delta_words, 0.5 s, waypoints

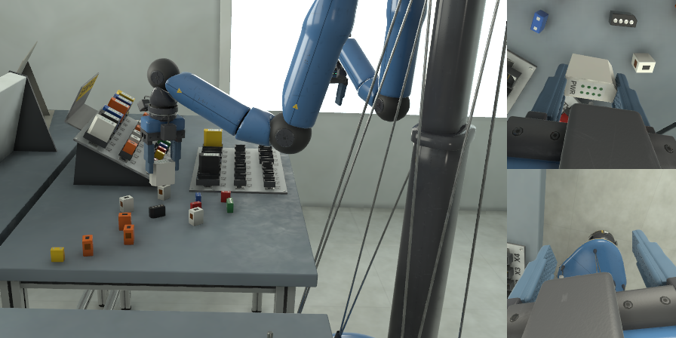R 251 445 1906, -9 98 18, 92 2 39, 94. L -204 490 1355, -3 100 0, -87 -3 -49, 55. Base. Camera 588, 1 34 94, 100 -4 0

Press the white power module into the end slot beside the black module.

L right 81 down 2 away 104 cw 22 tipleft 1 close 9 B500500500
